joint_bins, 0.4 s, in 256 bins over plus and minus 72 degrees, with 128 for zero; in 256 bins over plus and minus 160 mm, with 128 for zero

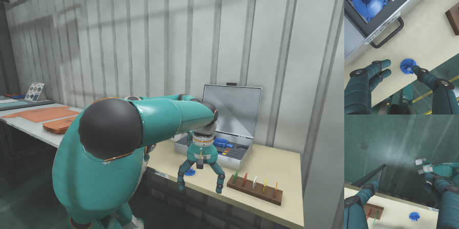R joints -16 118 47 129 -65 81 68, 328 -303 153, 0 0 -100, -96 28 0, 96, tips 0 -57 146, 12 56 147, -12 56 147. L joints 102 47 -65 119 -87 97 14, 389 54 104, 4 2 -100, 18 -98 -1, 44, tips 0 31 145, 12 -31 146, -12 -30 147. Torso joints 436. Base. Camera 191 -789 511, 9 96 -25, 100 -9 1

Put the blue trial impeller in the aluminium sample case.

128 128 128 128 128 128 128 195 128 128 128 128 128 128 128 128 128 131 119 127 132 129 128 169 91 128 128 128 128 128 128 128 128 128 128 128 128 128
